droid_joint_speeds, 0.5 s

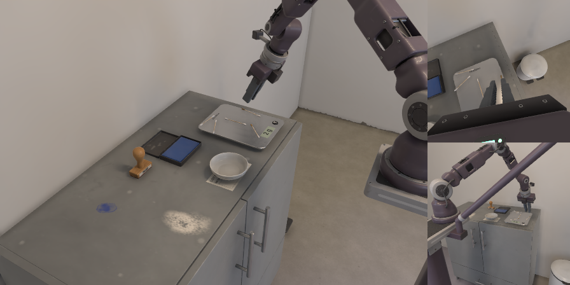R joints 35 54 9 87 8 16 -30, 585 -285 80, 41 -6 -91, -16 -99 -1, 14. Camera 158 693 672, 40 -71 -59, -87 -49 0

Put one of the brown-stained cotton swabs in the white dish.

[0.01, 0.03, 0.00, -0.04, -0.01, 0.01, 0.00, 0.87]
